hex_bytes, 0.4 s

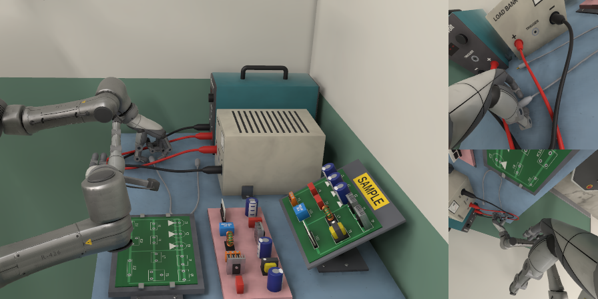R -215 498 1142, -4 -47 88, -31 84 44, 104, tips 9 -10 133, 25 112 135, 7 113 135, -11 113 131. L -180 719 1526, 0 100 -1, -96 0 -29, 12, tips 17 -32 122, 18 -74 123, 7 -47 80, -11 -44 71. Base. Camera 723, 2 40 91, 100 -4 0

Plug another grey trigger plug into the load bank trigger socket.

80080080080080080000080080080080080080080080080080080080080A7EA790800800800E257F384880C7F47F281880080780280080481A800800800
